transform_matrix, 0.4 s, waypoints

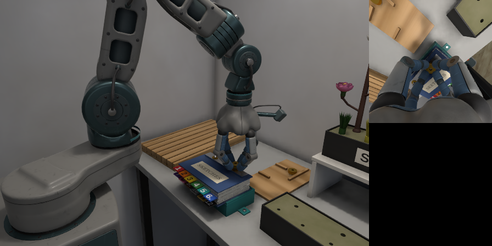R 489 -58 107, 0 1 -100, -99 11 0, 18, tips 0 -18 157, 19 0 157, 0 19 157, -18 0 157. Base. Camera 5 -503 471, 55 75 -37, 80 -60 -2
matrix: -0.112 -0.994 0.002 0.489 -0.994 0.112 0.006 -0.058 -0.007 -0.002 -1.000 0.107; gripper: 0.018; thumb: 0.000 -0.018 0.157; index: 0.019 0.000 0.157; middle: 0.000 0.019 0.157; ring: -0.018 0.000 0.157
base: 0.000 0.000 0.000

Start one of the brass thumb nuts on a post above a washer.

matrix: 0.454 -0.891 0.003 0.489 -0.891 -0.454 0.006 -0.058 -0.004 -0.005 -1.000 0.107; gripper: 0.027; thumb: 0.000 -0.023 0.157; index: 0.024 0.000 0.157; middle: 0.000 0.024 0.157; ring: -0.023 0.000 0.157
